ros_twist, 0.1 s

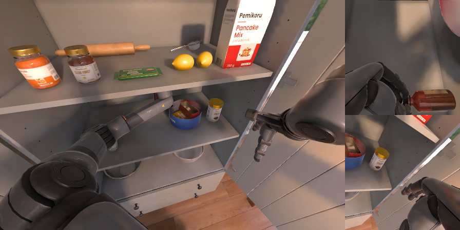R 461 -71 239, 0 0 -100, 100 0 0, 96, tips 17 -13 122, 29 106 123, 6 107 125, -18 107 121. L 714 493 145, 16 81 -57, -97 3 -23, 12, tips 16 -31 123, 25 -62 125, 6 -57 124, -13 -53 121. Camera 124 42 551, 66 37 -65, 49 -87 0

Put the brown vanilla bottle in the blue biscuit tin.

right_twist: {linear: {x: 0.000, y: 0.000, z: 0.000}, angular: {x: 0.00, y: 0.00, z: 0.00}}
right_gripper: {position: 0.096}
right_thumb: {thumb_x: 0.000, thumb_y: 0.000, thumb_z: 0.000}
right_index: {index_x: 0.000, index_y: 0.000, index_z: 0.000}
right_middle: {middle_x: 0.000, middle_y: 0.000, middle_z: 0.000}
right_ring: {ring_x: 0.000, ring_y: 0.000, ring_z: 0.000}
left_twist: {linear: {x: -0.042, y: -0.193, z: 0.097}, angular: {x: 0.33, y: -0.33, z: -0.08}}
left_gripper: {position: 0.000}
left_thumb: {thumb_x: 0.000, thumb_y: 0.000, thumb_z: 0.000}
left_index: {index_x: 0.000, index_y: 0.000, index_z: 0.000}
left_middle: {middle_x: 0.000, middle_y: 0.000, middle_z: 0.000}
left_ring: {ring_x: 0.000, ring_y: 0.000, ring_z: 0.000}
